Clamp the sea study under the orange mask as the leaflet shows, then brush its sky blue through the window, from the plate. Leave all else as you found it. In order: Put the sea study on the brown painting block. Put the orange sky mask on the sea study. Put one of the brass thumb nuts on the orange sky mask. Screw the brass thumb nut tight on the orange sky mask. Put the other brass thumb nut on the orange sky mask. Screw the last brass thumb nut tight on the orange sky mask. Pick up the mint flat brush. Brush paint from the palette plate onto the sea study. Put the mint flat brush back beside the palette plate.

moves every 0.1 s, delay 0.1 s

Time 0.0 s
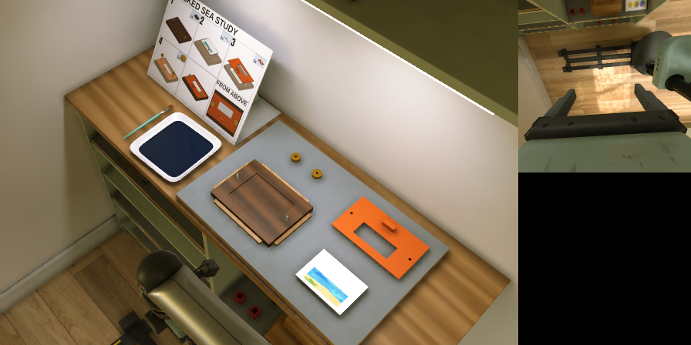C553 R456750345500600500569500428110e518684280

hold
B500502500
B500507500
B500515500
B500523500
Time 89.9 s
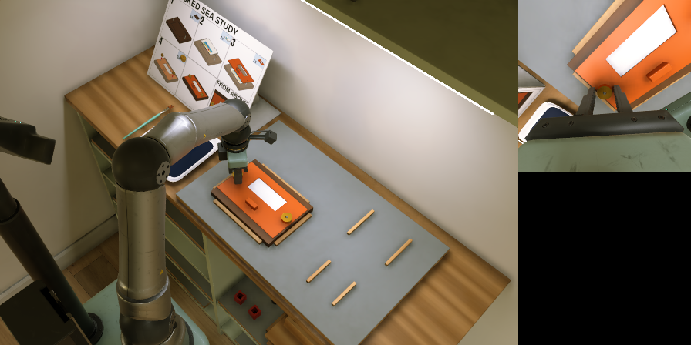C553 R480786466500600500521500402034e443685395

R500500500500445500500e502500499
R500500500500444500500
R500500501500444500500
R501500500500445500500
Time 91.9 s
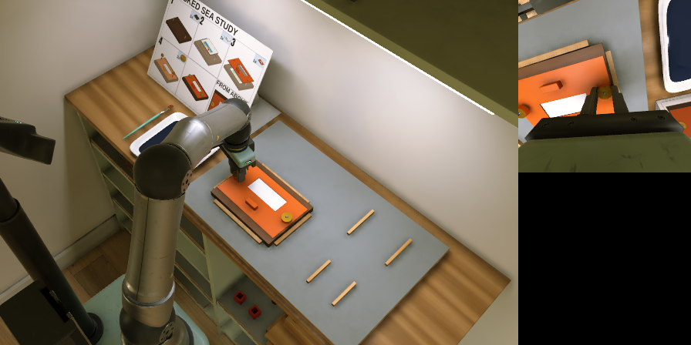C553 R480786466500600500446500584025e453685391

R500500500500553500500e492500504
R500500500500555500500
R500500500500556500500
R500500500500556500500
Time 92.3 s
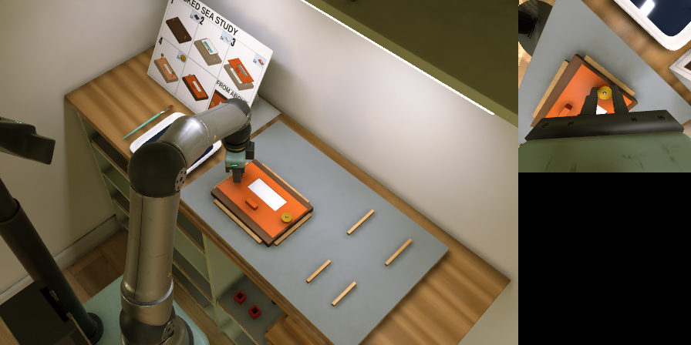C553 R480786466500600500515500599025e450685392

R500501500500556500500
R500501500500556500500
R500501500500556500500
R500500500500556500500
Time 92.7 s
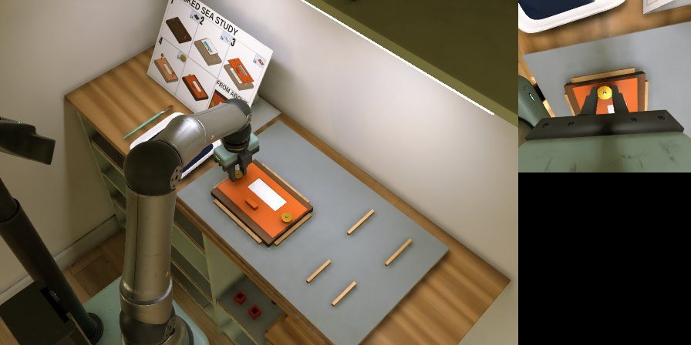C553 R480786466500600500584500554025e448685393

R500500500500556500500
R500501500500556500500
R500501500500556500500
R500501500500556500500
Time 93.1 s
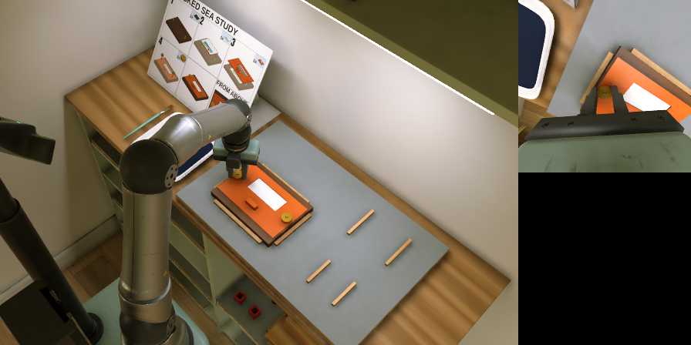C553 R480786466500600500593500463025e446685394

R500501500499556500500
R500500500499556500500e491501505
R500500500500556500500
R500501500500556500500
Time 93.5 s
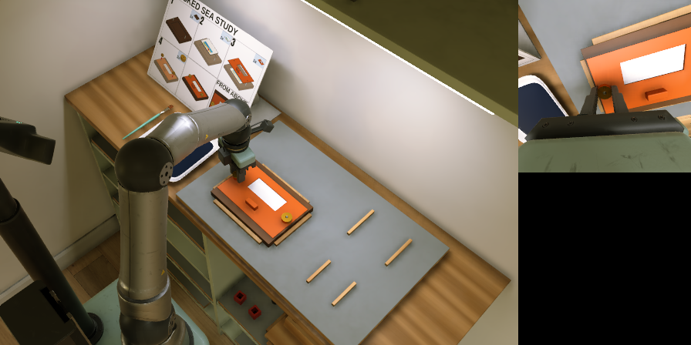C553 R480786466500600500544500410025e443685395

R500501500499556500500
R500501500499557500500
R500501500500557500500
R500500500500556500500
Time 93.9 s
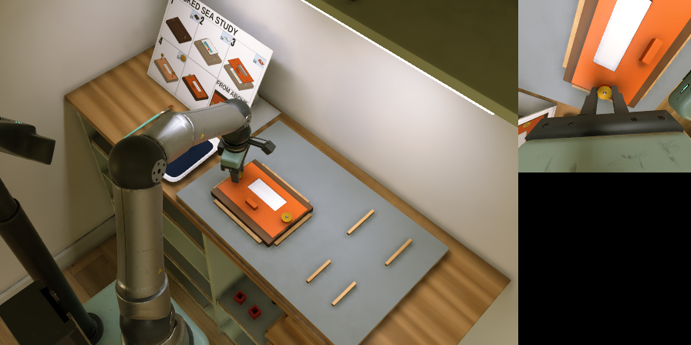C553 R480786466500600500462500408025e441685396

R500500500500556500500
R500501500500556500500
R500501500500556500500
R500501500500555500500
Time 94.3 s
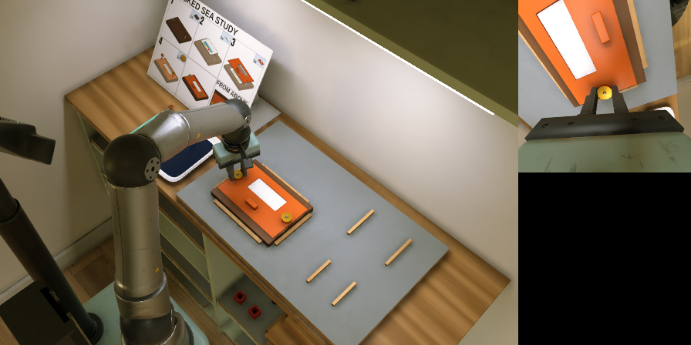C553 R480786466500600500405500467025e438686398

R500500500500537500500
R500500500500515500500
hold
hold
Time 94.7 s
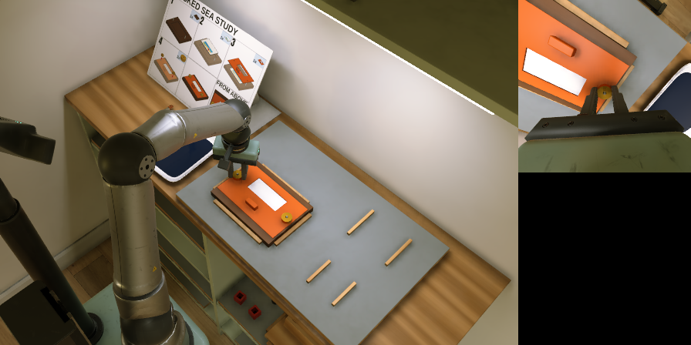C553 R480786466500600500402500520025e436686399

R500500500500501500510
R500500500500501500509
R500500500500499500500
R500500500500481500500
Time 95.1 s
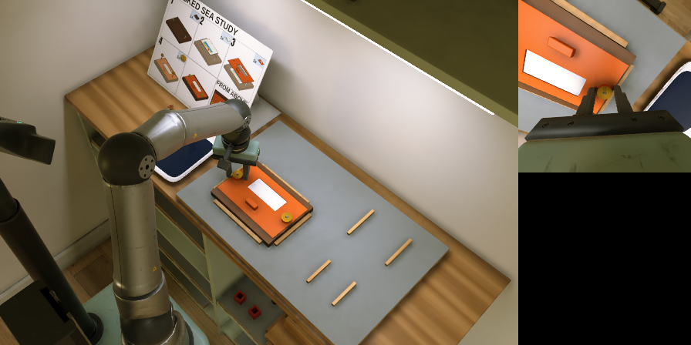C553 R480786466500600500402500521034e436686399

R500500500500458500500
R500500500500446500500
R500500500500444500500
R500500500500444500500
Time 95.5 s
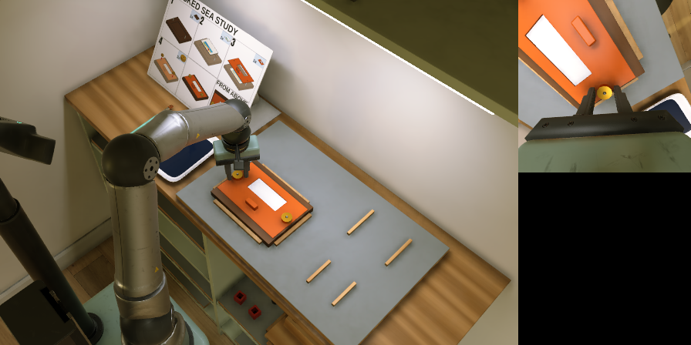C553 R480786466500600500405500470034e438686397

R500500500500444500500
R500500500500443500500e503500499
R500500500500443500500
R500500500500444500500
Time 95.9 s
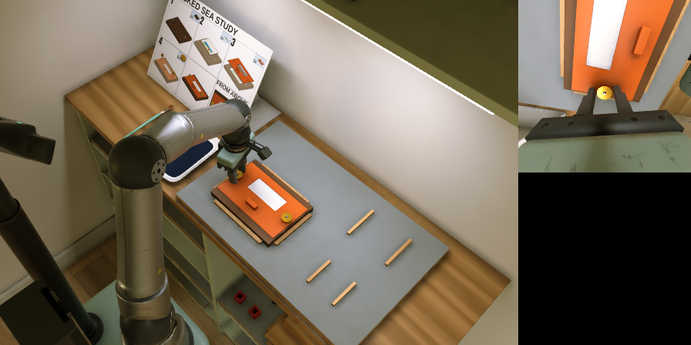C553 R480786466500600500461500408034e441685396

R501500500500444500500
R500500500500444500500
R500500500500444500500
R500500500500444500500
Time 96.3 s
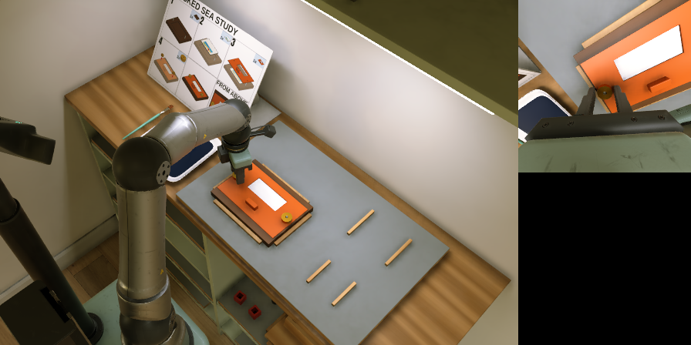C553 R480786466500600500544500410034e443685395

R500500500500444500500
R500500500500444500500
R500500500500444500500
R500500500500444500500
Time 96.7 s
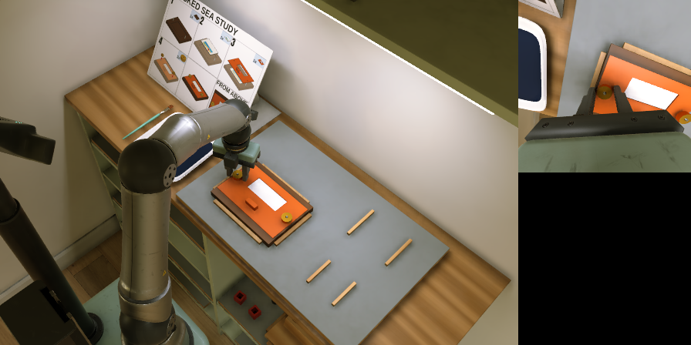C553 R480786466500600500597500474034e446685394

R500500500500444500500
R500500500500443500500
R500500500500443500500
R500500500500444500500
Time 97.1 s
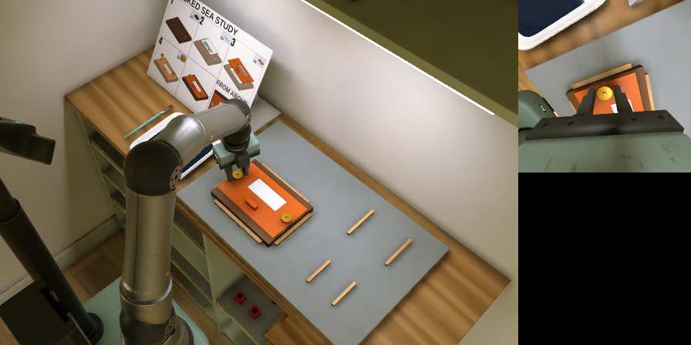C553 R480786466500600500583500556034e448685393

R500500500500446500466
R500500500500463500500
R500500500500485500500
hold
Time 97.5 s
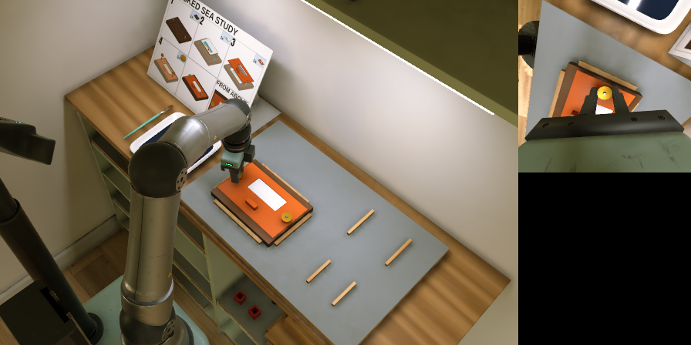C553 R480786466500600500524500597026e451685392

R500500500500502500500
R500500500500520500500
R500500500500542500500
R500500500500554500500
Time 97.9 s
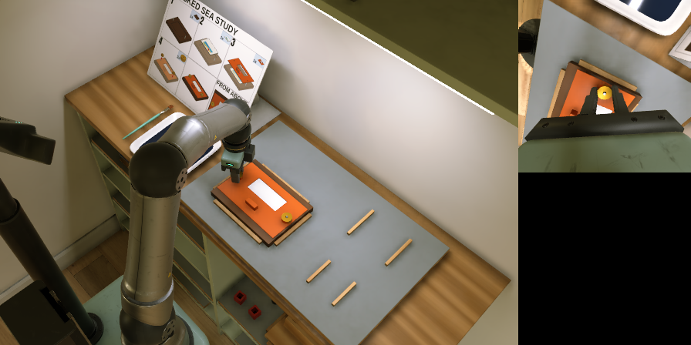C553 R480786466500600500532500595026e450685392

R500500500500556499500e491499504
R500500500500557499500
R500500500500557500500
R500500500500557500500
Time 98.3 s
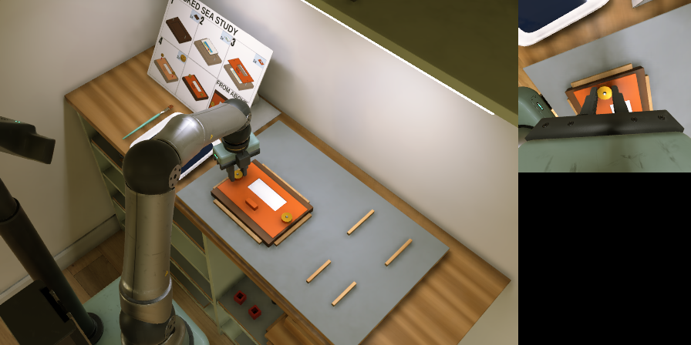C553 R480786466500600500591500541026e447685393

R500501500500557500500
R500500500500557500500
R500500500500557500500
R500500500500557500500
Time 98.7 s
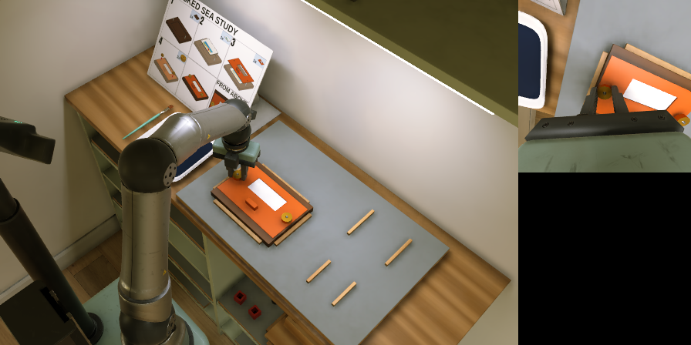C553 R480786466500600500591500458026e445685394

R500500500500557500500
R500501500500557500500
R500501500500557500500
R500501500500557500500
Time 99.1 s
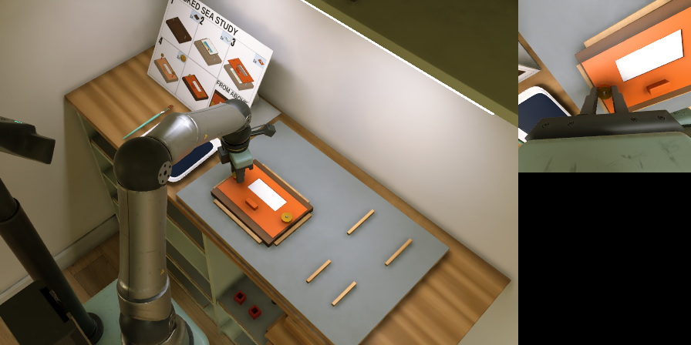C553 R480786466500600500529500404026e443685395

R500500500500555500500
R500500500500538500500
R500500500500516500500
hold
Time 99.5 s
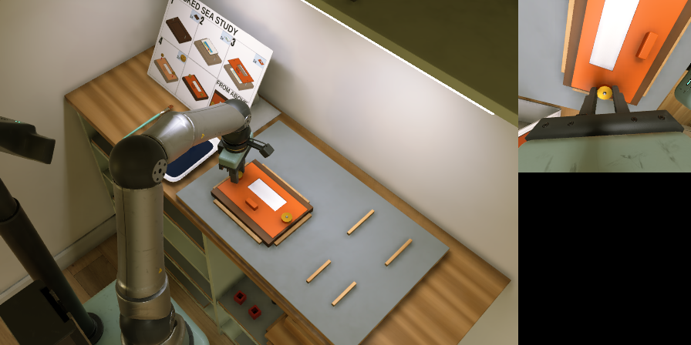C553 R480787466500600500457500410027e441685396

hold
R500500500500500500519
hold
hold
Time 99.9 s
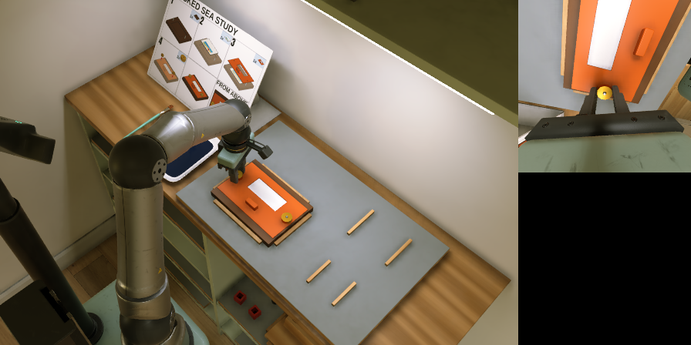C553 R480787466500600500454500411045e441685396

hold
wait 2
R500489500
R498479501500497500500
R490475506500484500500
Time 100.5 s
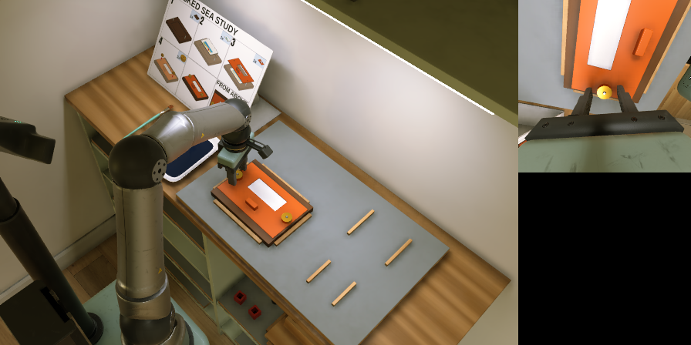C553 R480785466500600500454500411045e441685395

R481477513500469500500
R475484517500456500500e494501501
R471493519500449500500
R468497521500446500500
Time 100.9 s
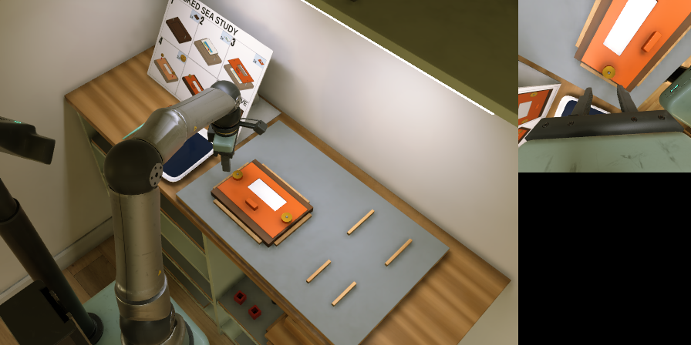C553 R473775471500600500495500400045e439684393

R469496521500446500500
R469497521500446500500
R469498520500446500500
R468499520500446500500
